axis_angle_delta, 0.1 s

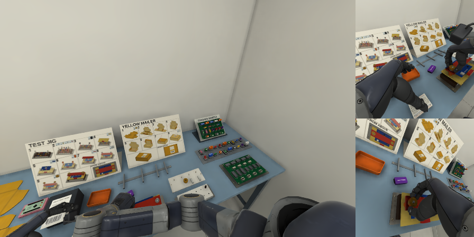R 408 110 102, 0 -1 -100, 90 -43 0, 25, tips 14 26 124, 24 65 125, 6 66 125, -10 43 56, -22 42 51. L 412 304 147, 0 -56 -83, -94 29 -19, 96, tips 15 12 123, 21 -106 124, 4 -106 125, -13 -107 122, -28 -104 102. Base. Camera 117 -29 715, 80 -30 -53, -35 -94 0

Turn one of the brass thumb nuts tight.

right position: 0.0 0.0 0.0; rotation: -0.79 0.62 0.03 0.2; gripper: 3.0; thumb: 0.0 -0.2 0.0; index: 0.0 0.3 0.1; middle: 0.0 0.3 0.0; ring: 0.0 -0.1 -0.1; little: 0.1 -0.1 0.0
left position: 0.0 0.0 0.0
base: 0.0 0.0 0.0
